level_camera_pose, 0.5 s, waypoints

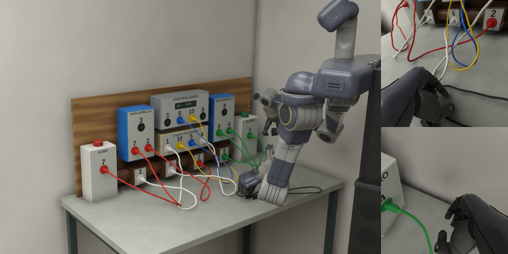R 386 614 2120, -26 96 11, 81 16 56, 13, tips 17 27 106, 17 67 108, 6 43 74, -10 40 66, -21 39 60. L 243 755 1787, -3 91 42, 100 0 5, 5, tips 18 -31 125, 16 -60 125, 6 -43 74, -10 -40 66, -21 -39 59. Base. Camera 769, 0 26 97, 100 -1 0
R597653780474596511581516556013t500500500i500500500m500500500r500500500l500500500 L561689697497591542600500505005t500500500i500500500m500500500r500500500l500500500 B500500500

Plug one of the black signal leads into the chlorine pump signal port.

R596654780474596511581515556014t499500501m500500499 L553691688498591541600500506004t495497499i499498500l499500499
